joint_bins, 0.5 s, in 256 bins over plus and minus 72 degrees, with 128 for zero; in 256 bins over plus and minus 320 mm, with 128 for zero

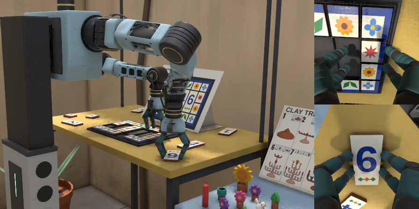R joints 85 86 -129 131 -123 58 106, 274 -319 14, 0 0 -100, -62 79 0, 45, tips 19 -30 130, 19 31 131, -19 31 131, -19 -30 131. L joints 61 -1 -86 74 -120 86 -11, 410 -87 43, 0 0 -100, 5 -100 0, 61, tips 19 39 131, 19 -38 131, -19 -38 131, -19 39 131. Torso joints 792. Base. Camera -664 -1268 442, 66 73 -19, 74 -67 1

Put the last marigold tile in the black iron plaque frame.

133 123 135 135 135 139 107 68 128 128 128 128 128 128 128 128 128 128 128 128 120 177 136 176 126 133 163 140 128 128 128 128 128 128 128 128 128 128 128 128 128 128 128 128
